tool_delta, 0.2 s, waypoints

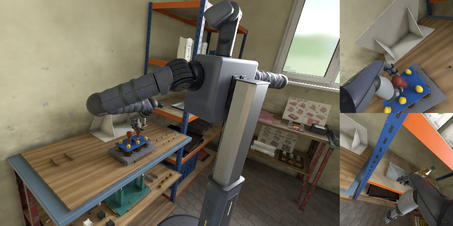R 367 251 1344, 0 100 0, -65 0 76, 96, tips 15 -12 123, 21 106 124, 4 106 125, -13 107 122, -28 104 102. L -138 477 982, 0 100 0, 77 0 -64, 29, tips 15 -25 124, 23 -69 125, 6 -69 124, -10 -43 56, -22 -42 51. Base. Camera 632, 4 33 94, 99 -12 0

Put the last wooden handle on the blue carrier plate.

R500501500 L500500500500500524486t500484496i499507499m501507498r500500500l500500500 B500500501
